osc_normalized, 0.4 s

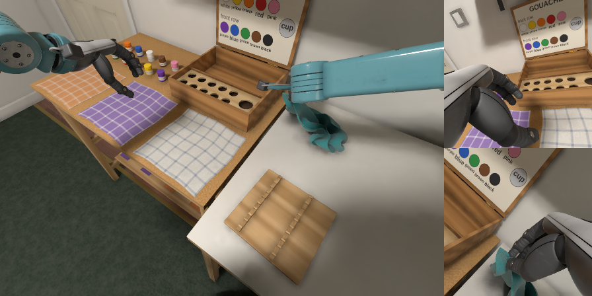R 660 -201 135, 31 -5 -95, 86 -42 31, 0, tips 16 41 122, 21 57 125, 4 56 124. L 603 210 222, 12 -43 -89, -98 9 -17, 53, tips 15 -13 124, 21 -81 125, 4 -81 125. Base. Head 0 52. Camera 166 0 520, 62 0 -78, 0 -100 0

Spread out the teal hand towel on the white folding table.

[-0.108, 0.025, 0.180, -0.025, -0.108, 0.067, 1.00, -0.001, 0.008, 0.000, -0.002, -0.006, -0.003, 0.003, -0.006, 0.000, 0.000, 0.000, 0.000, 0.000, 0.000, 0.000, -0.10, 0.000, 0.000, 0.000, 0.000, 0.000, 0.000, 0.000, 0.000, 0.000, 0.000, 0.000, 0.000, 0.000, 0.000]
